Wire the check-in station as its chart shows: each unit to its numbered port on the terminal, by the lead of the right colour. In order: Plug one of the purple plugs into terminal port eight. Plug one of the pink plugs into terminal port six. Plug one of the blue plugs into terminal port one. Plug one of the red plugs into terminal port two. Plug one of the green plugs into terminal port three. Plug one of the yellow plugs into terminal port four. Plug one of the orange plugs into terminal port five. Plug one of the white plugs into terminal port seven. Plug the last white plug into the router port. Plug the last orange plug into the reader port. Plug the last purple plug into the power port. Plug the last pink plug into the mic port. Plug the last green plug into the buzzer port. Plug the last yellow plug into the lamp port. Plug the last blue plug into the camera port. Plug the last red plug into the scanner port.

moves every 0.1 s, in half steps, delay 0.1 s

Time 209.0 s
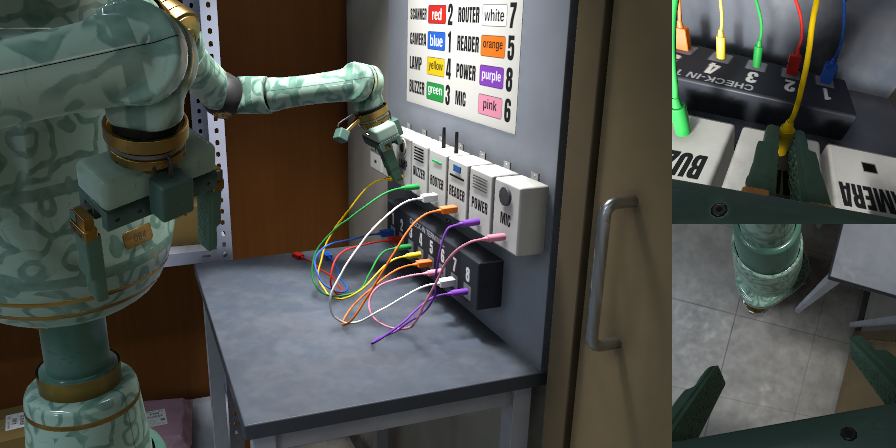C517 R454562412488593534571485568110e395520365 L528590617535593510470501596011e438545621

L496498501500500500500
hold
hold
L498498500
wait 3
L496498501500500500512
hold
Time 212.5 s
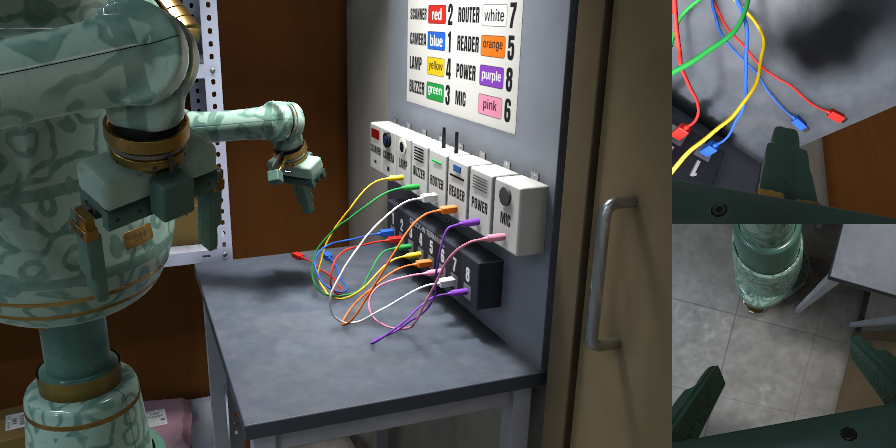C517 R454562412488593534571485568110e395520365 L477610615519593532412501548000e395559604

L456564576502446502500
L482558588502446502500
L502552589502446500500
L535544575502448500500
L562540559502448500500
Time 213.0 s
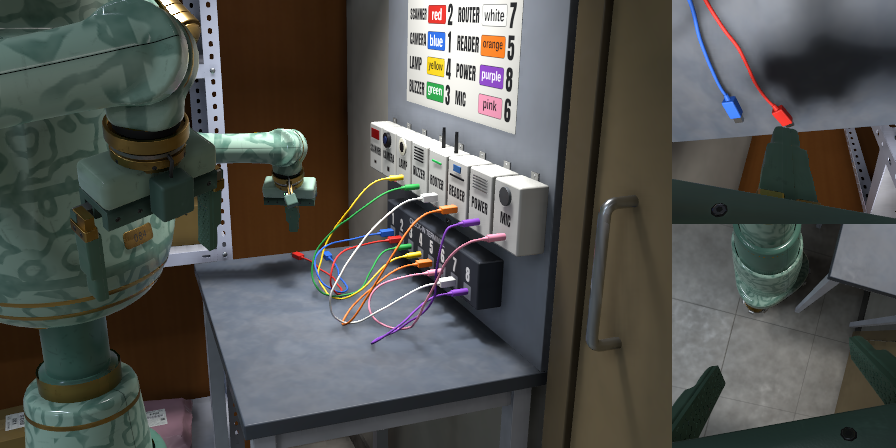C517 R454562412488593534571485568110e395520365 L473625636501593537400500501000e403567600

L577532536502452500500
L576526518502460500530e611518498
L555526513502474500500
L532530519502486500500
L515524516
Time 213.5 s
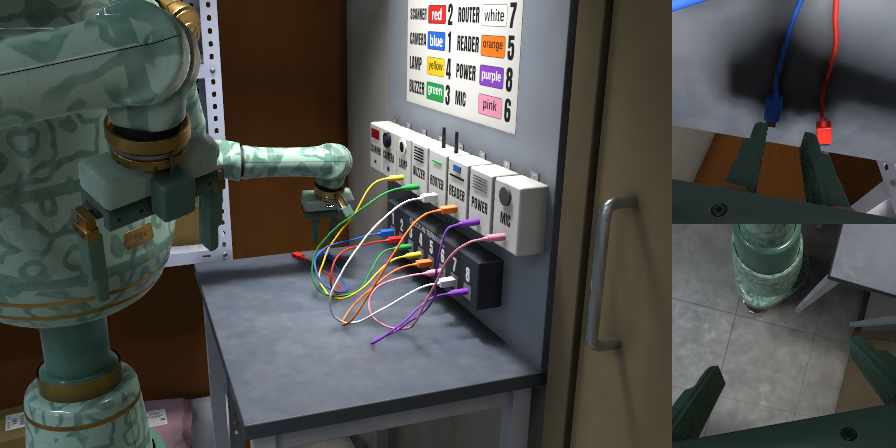C517 R454562412488593534571485568110e395520365 L488634643488593536405499470030e428571600

L507508507500500498500
hold
hold
hold
hold
L503516504500496500500
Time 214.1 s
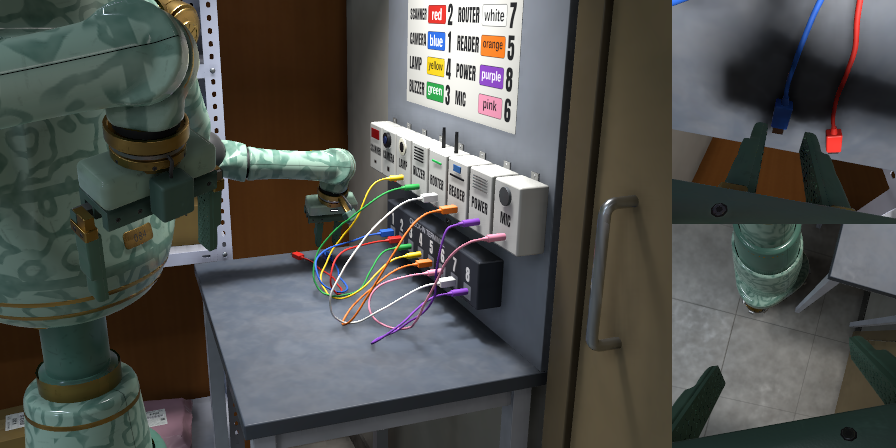C517 R454562412488593534571485568110e395520365 L489635643489593536405500470030e429571600

L505532507500494500500
L505536505
L503532504
L500522502
L498514500
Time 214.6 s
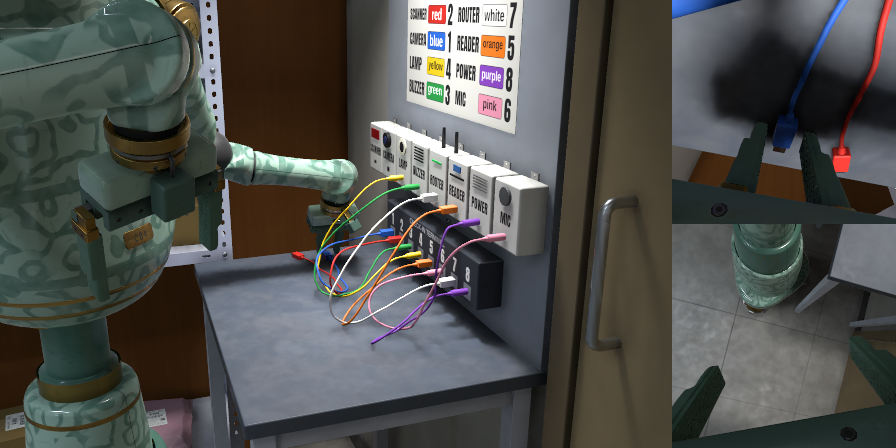C517 R454562412488593534571485568110e395520365 L490643645488593535405500468030e433571599

hold
L500502500
L500500500500500500470
hold
hold
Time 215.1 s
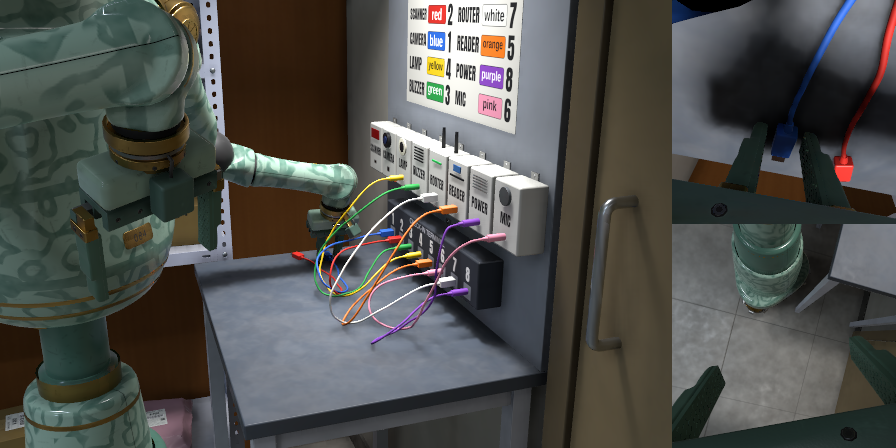C517 R454562412488593534571485568110e395520365 L490644644488593535405500468016e433571599

hold
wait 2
L498472500500502500500
L495446505500506500500
L490430526500510500500
L486428551500516500500
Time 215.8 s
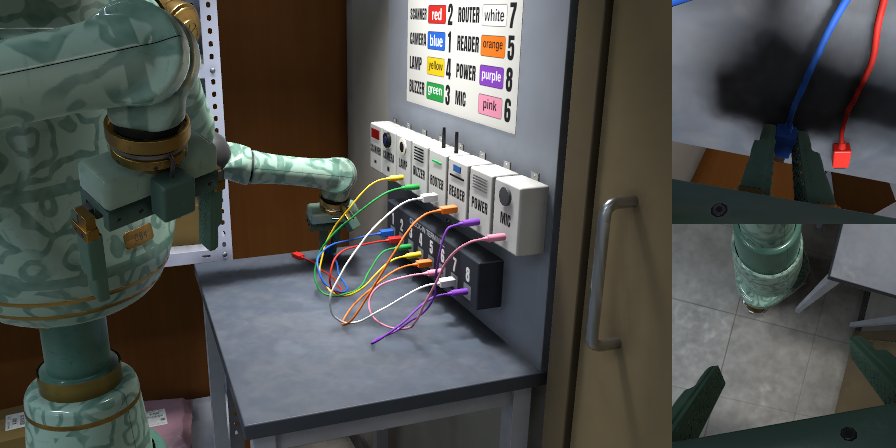C517 R454562412488593534571485568110e395520365 L489637645489593536404500470016e429570601

L483422580498522500500e474456551
L482416588498528502500e473446555
L489406544500536500500e460458539
L499398484500544500500e449472521
L508410428500544502500e452488506
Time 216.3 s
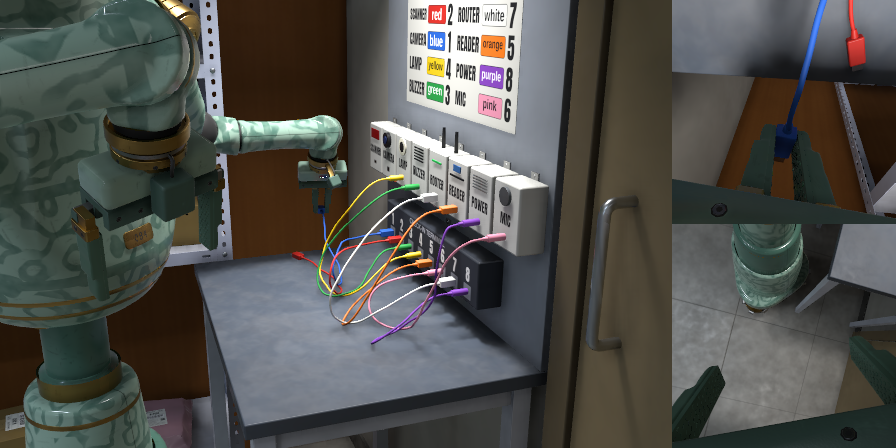C517 R454562412488593533571485568110e395520365 L486615660499593537400501496016e419560611

L520428399500540502500e467496499
L529444404500544500500
L532458426498550500500
L534470450496554503500
L535476466498556500500
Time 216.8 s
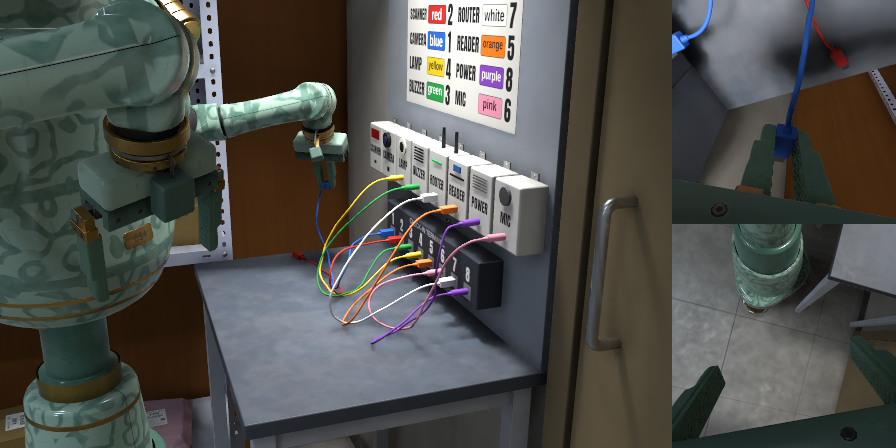C517 R454562412488593534571485568110e395520365 L492598639514592535407500538016e414558613

L535480476498558500500
L536480482498558500500
L538482486498558500500
L537484488498558498500
L535486490500556498500
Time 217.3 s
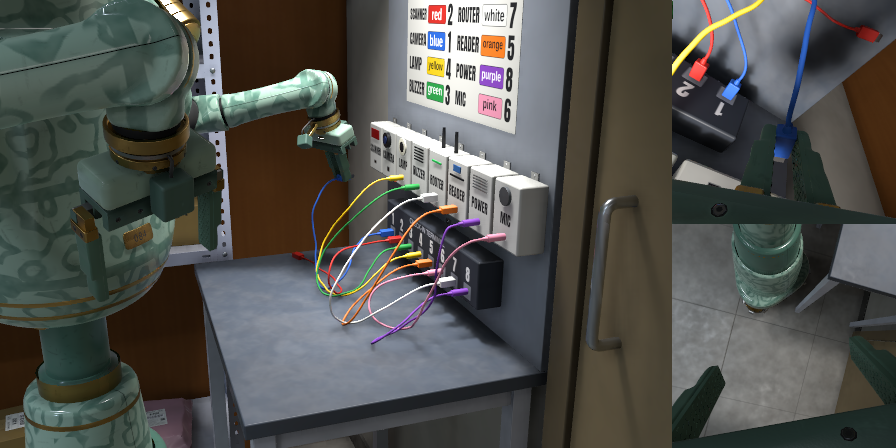C517 R454562412488593534571485568110e395520365 L502593634529593523439500579016e416554615

L531486491500552498500
L532488495500540500500
L535492500500524500500
L541498505500510500500
L542500511
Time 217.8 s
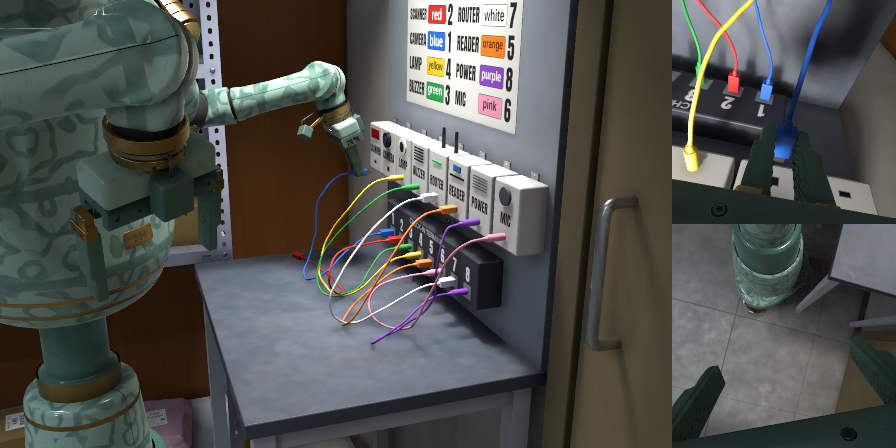C517 R454562412488593534571485568110e395520365 L511590633536593511470500595016e422552618

L528500508
hold
hold
hold
L500500500
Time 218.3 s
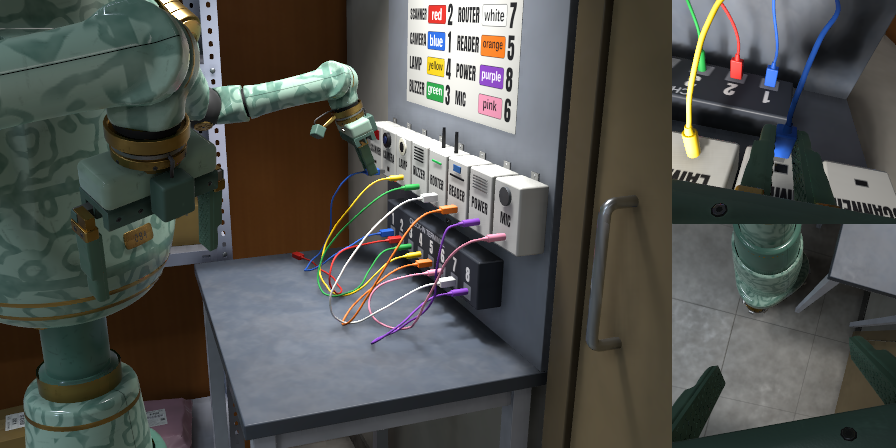C517 R454562412488593534571485568110e395520365 L516590634536593511470500595016e425551618

L500500502
L503496508
L504494512498500498500
L506496511
L507498507
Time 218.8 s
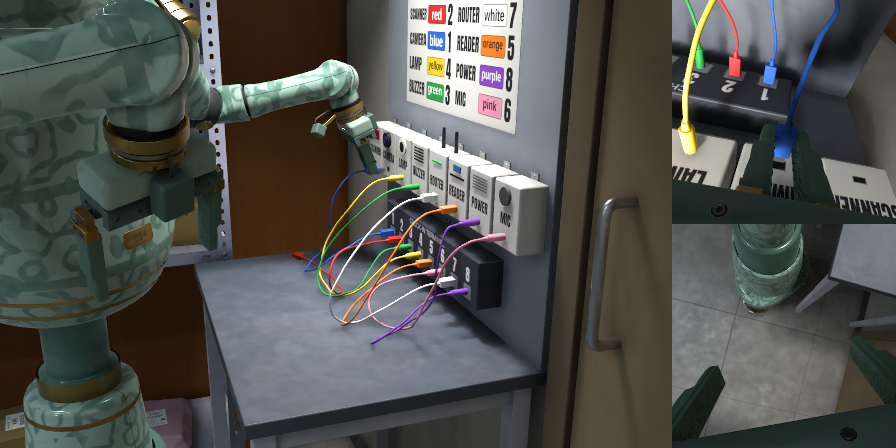C517 R454562412488593534571485568110e395520365 L516590636536593511470501595016e426551619

hold
hold
hold
L500498500
L504500501
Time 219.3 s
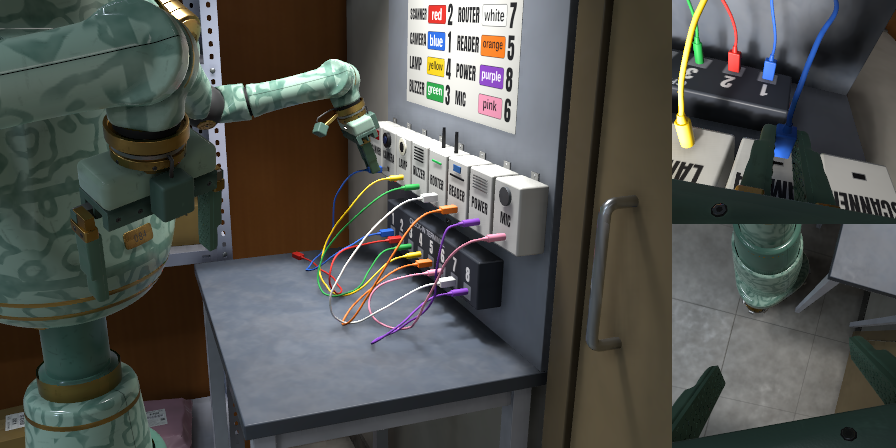C517 R454562412488593534571485568110e395520365 L517590636537592510470501595016e427550619

L509500503
L511500504
L511500502
L511498502
L513498504
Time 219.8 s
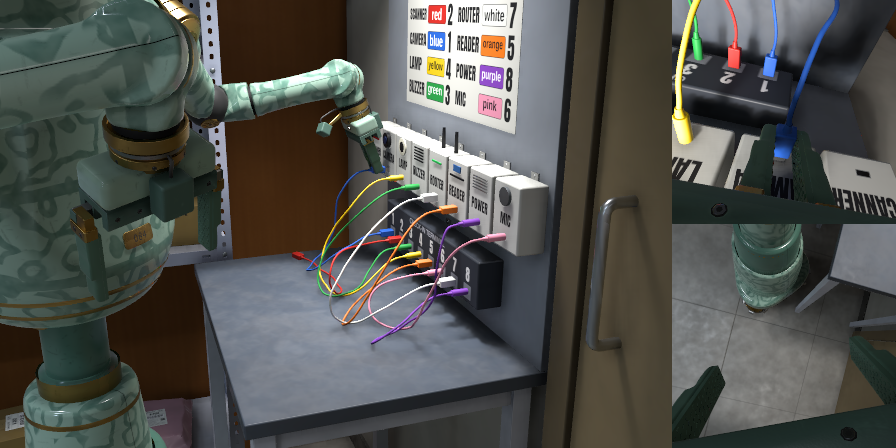C517 R454562412488593534571485568110e395520365 L519590637536593510470501595016e429550619

L515498506
L515498506
L519498507
L522500509
L504504501500500500500
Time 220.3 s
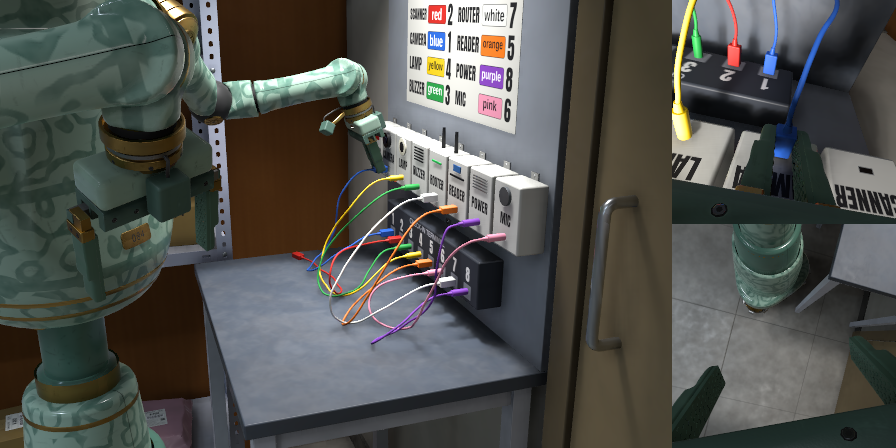C517 R453562412488593534571484568110e395520365 L521590637535593510470501596016e432549620

L500500500500500500500
L498500498500500500500
hold
hold
hold
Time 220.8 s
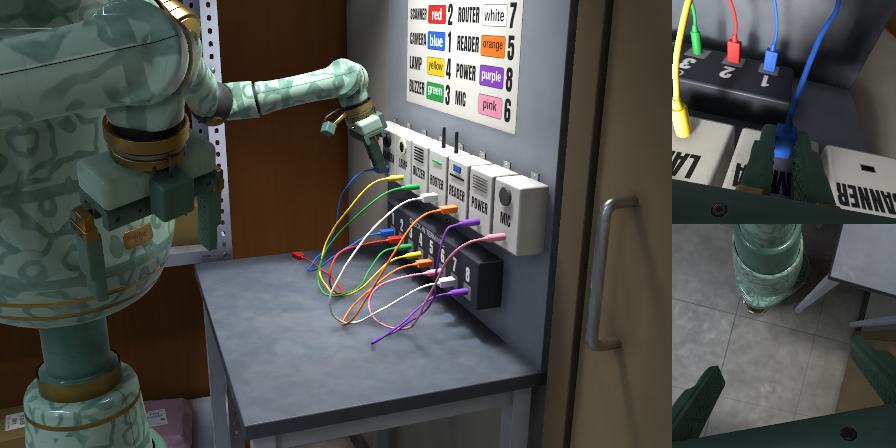C517 R454562412488593534571485568110e395520365 L521590637536593510470501595016e431549619

L500500498500500500500
hold
L497498496
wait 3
L498498498500500500500
hold
hold
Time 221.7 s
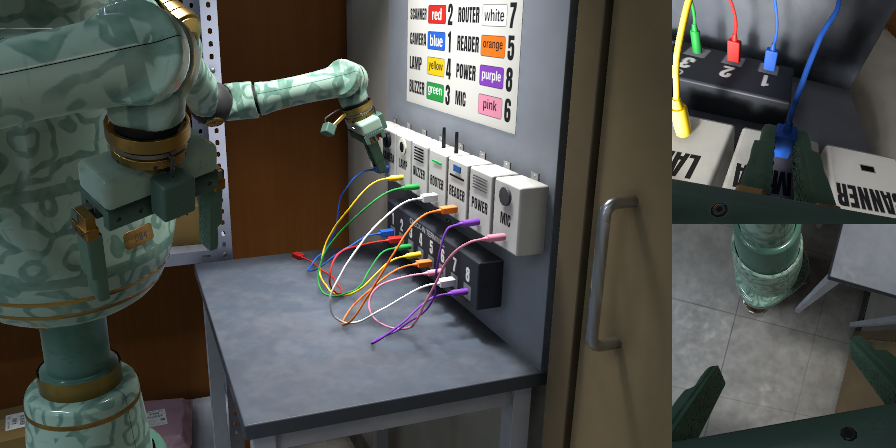C517 R454562412488593534571485568110e395520365 L521590637536593511469501595016e431549619

hold
L498498498500500500512
hold
hold
hold
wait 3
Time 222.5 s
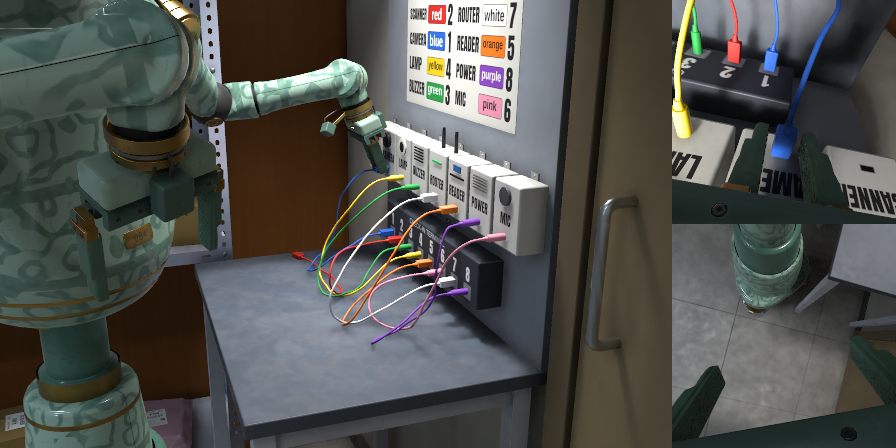C517 R454562412488593534571485568110e395520365 L521590637536593511469501595028e431549619

L481482495
L463472494
L452486506500488500500
L451512524500472500500
L446540541500458500500
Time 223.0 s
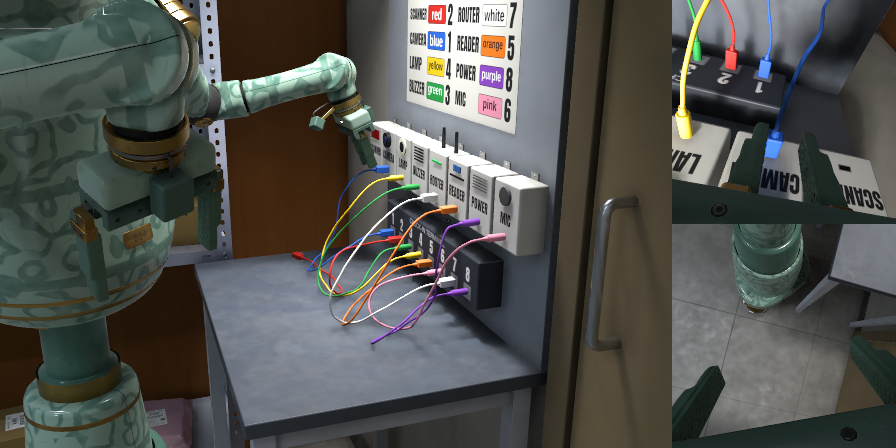C517 R454562412488593534571485568110e395520365 L512588639535593515461500592028e423550619

L442556554500450500503
L441558560500444502500
L443550558500444502500
L450536553500444500500
L459522547502444500500
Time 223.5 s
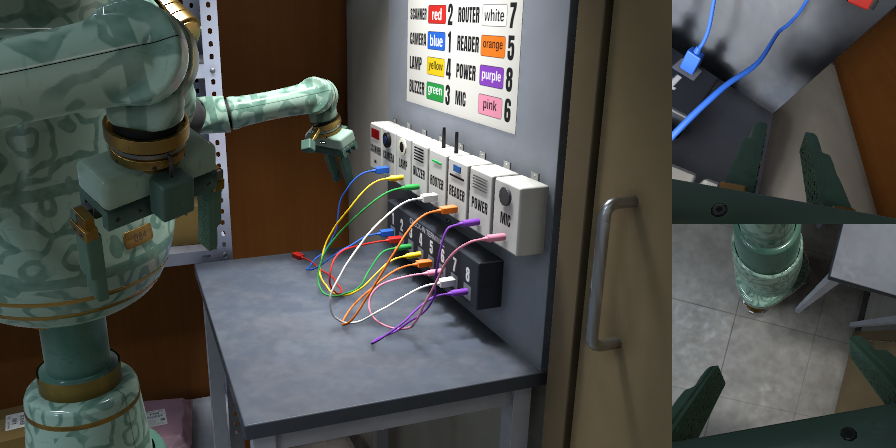C517 R454562412488593534571485568110e395520365 L498601653524593528422501563031e417556615

L465514544502444500500
L466510540502444502500
L466512530502444502500
L468518515502444500500
L467530497500444500500
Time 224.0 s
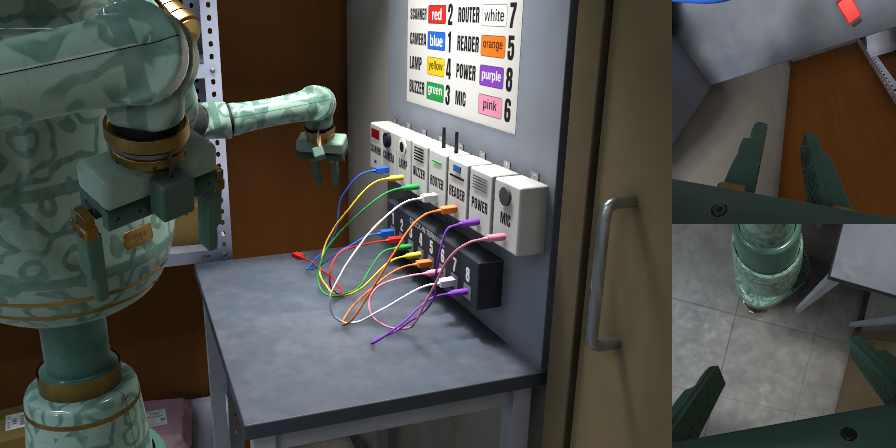C517 R454562412488593534571485568110e395520365 L489605662507593537401501516031e419558613

L465542482500446502500
L462554466502444502500
L462562452502444500500
L462568439502444500500
L463572437500446500500
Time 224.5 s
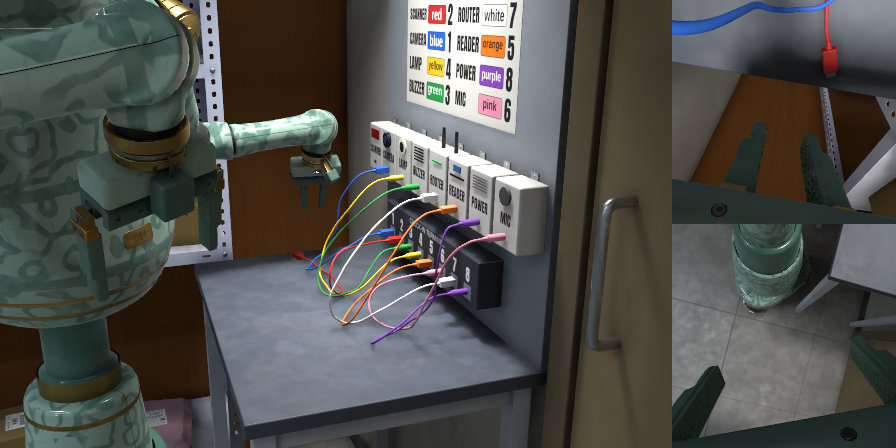C517 R454562412488593534571485568110e395520365 L479620652487593536406500466031e420568603

L469564446500454500500
L474554464500462500500
L479548485500476500500
L484544501500486500500
L490528504
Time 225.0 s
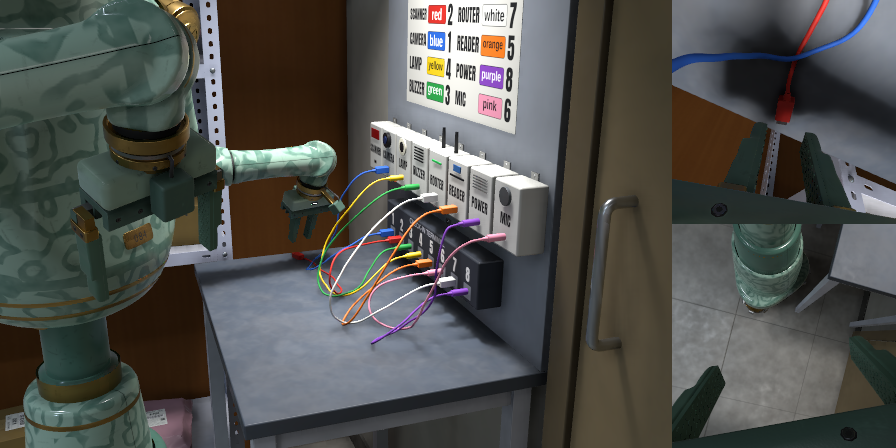C517 R454562412488593534571485568110e395520365 L473635644478593530420500440031e421574595

L496510501
hold
hold
L501516504500496500500
L503532508500494500500
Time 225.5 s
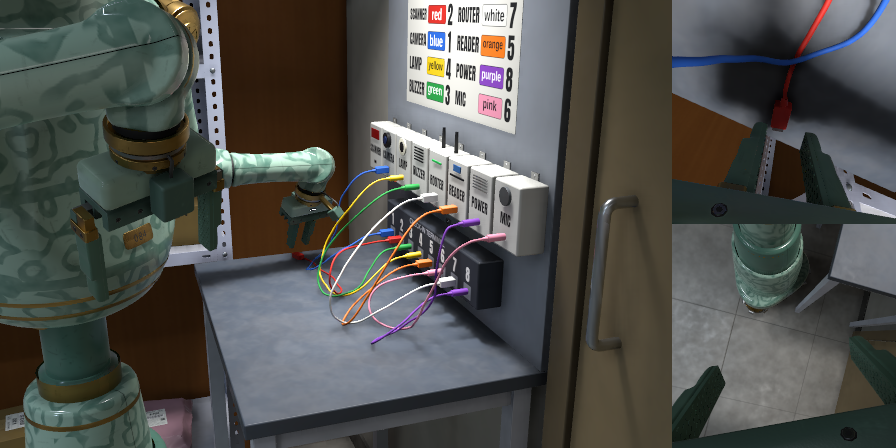C517 R454562412488593534571485568110e395520365 L472637645477593530421500438031e422574595

L503536506500494500500
L502530502500498500500
L500522500
L500512500
L500506500
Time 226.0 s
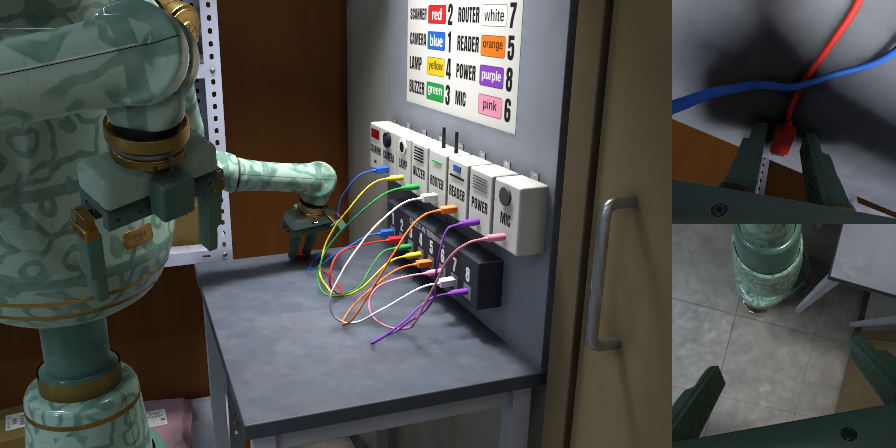C517 R454562412488593534571485568110e395520365 L473644645476593529423500437031e425574596

hold
hold
L500502500500500500469
hold
hold
hold
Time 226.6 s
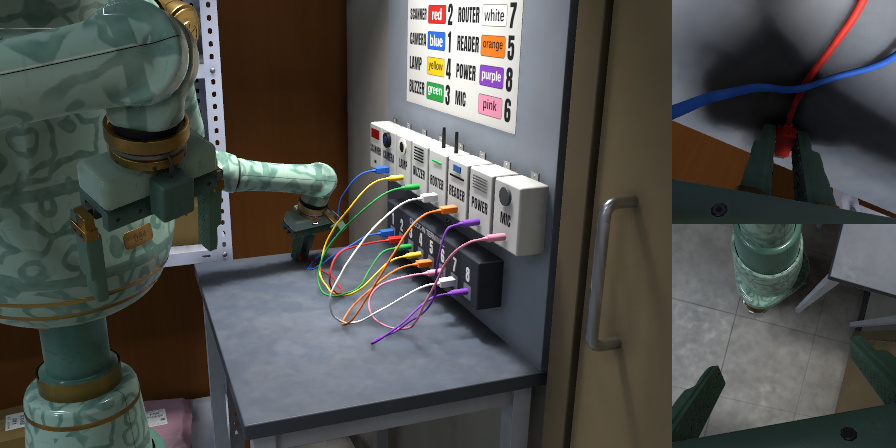C517 R454562412488593534571485568110e395520365 L473644645476593529423500437016e425574596

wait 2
L498476500498502500500
L500448498498506500500
L500430498500512500500
L501424494500520500500e473494507
L504406489500534500500e465490510
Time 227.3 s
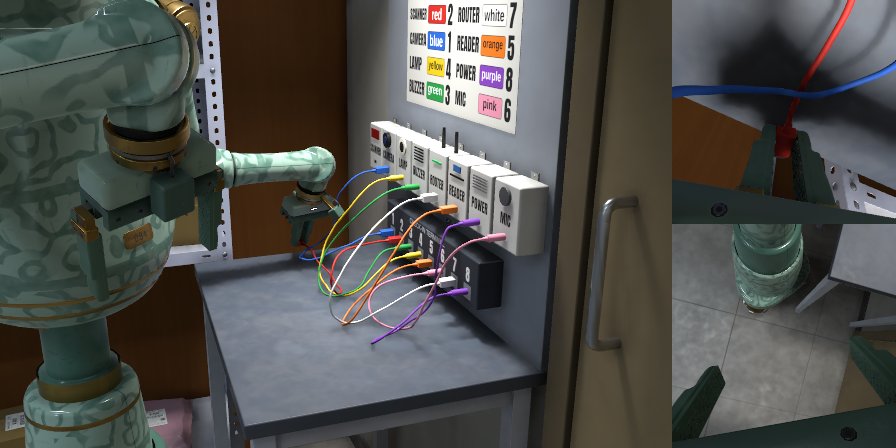C517 R454562412488593534571485568110e395520365 L473632645479593531417500444016e420574596

L510388484500546502500e463488512
L509374480500552502500e468486515
L509370480498554502500e477482518
L511370482498556502500e485478523
L512376484500556502500e485460543
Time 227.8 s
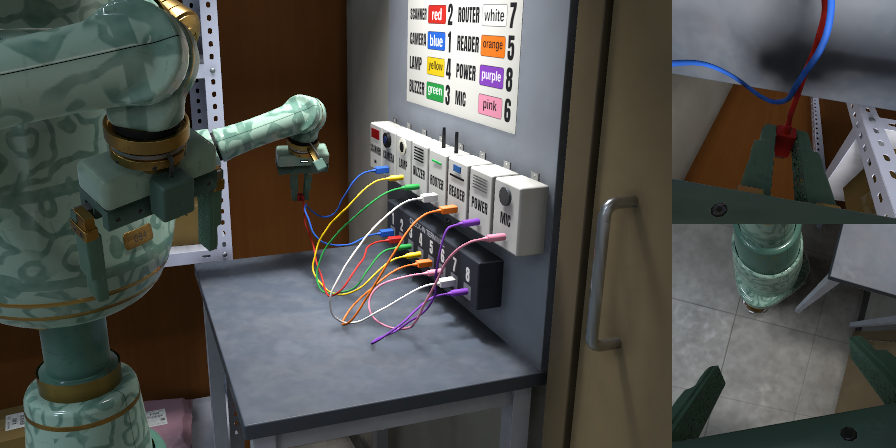C517 R454562412488593534571485568110e395520365 L475600640495593537401500486016e412570600

L514396490500554502500e476438563
L520416497498556502500e476430563
L532442511498556500500e498458539
L545468527498556500500e520494513
L556504544498556500500e537520492
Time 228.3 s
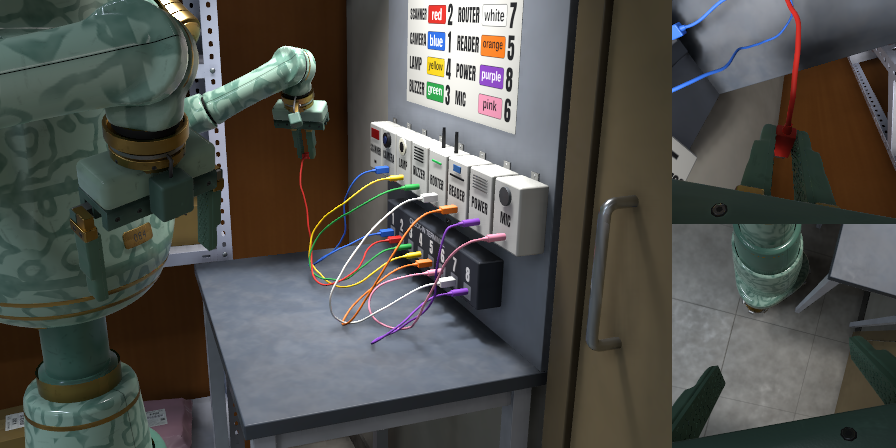C517 R454562412488593534571485568110e395521365 L482581641513593535407500536016e410559611

L561532553500556500500e540524485
L556538547502554498500e533518491
L548528535502554498500e524508498
L540516520502556498500
L536510510500556498500
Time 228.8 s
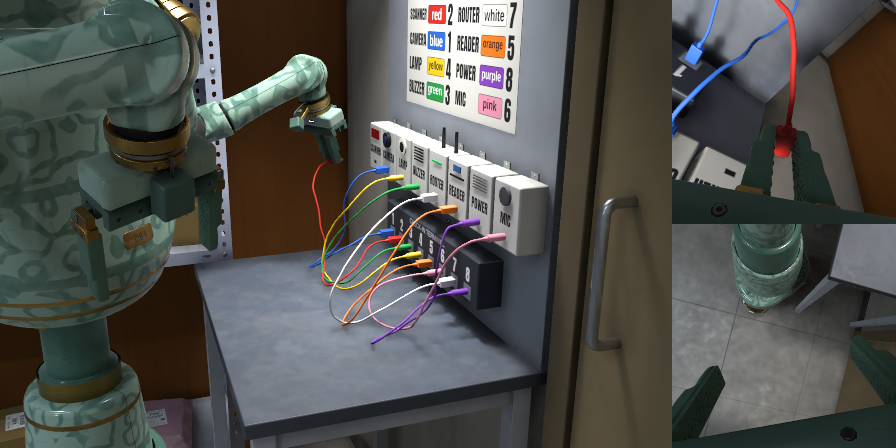C517 R454562412488593534571485568110e395520365 L496588651528593524435500576016e419562610

L532504507500554498500
L529502505500550498500
L531502503500538500500
L533502505500524500500
L538502510500512500500
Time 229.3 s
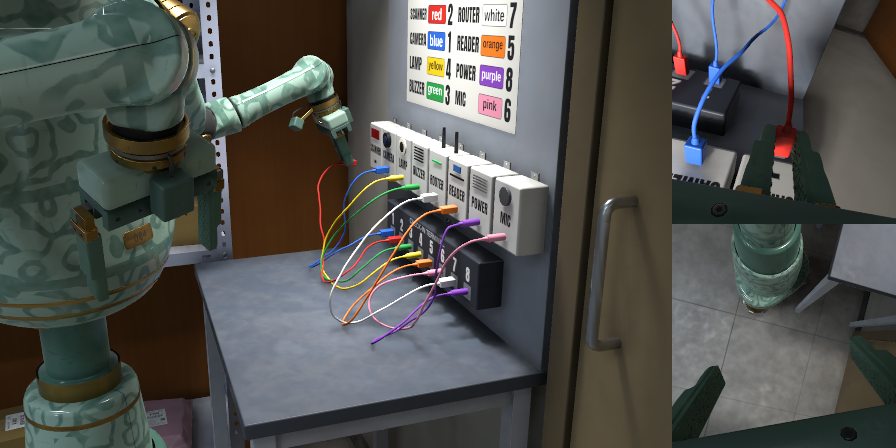C517 R454562412488593534571485568110e395520365 L505589653536593512469500595016e425559613

L538504512
L524502508
L509500505
hold
hold
